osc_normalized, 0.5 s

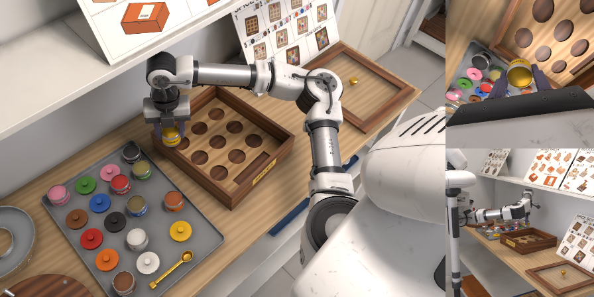R 740 -26 127, -1 2 -100, -65 -76 -1, 48. Base. Camera 206 351 967, 39 -42 -82, -73 -68 1

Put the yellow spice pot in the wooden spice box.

[0.108, -0.250, -0.079, -0.001, -0.001, -0.101, 0.30, 0.000, 0.000, 0.000]
